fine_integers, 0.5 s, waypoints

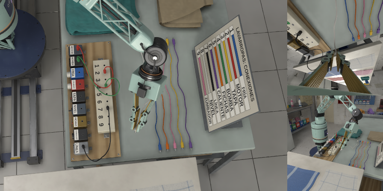R 726 -810 147, -25 -57 -79, 84 -53 11, 11. Base. Camera 644 -1233 1686, 7 33 -94, 99 -11 4
72552,-80971,14700,23301,12330,-7146,1109,0,0,0

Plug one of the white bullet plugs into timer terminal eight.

66243,-77956,16795,28105,11946,-665,0,3,-16,1
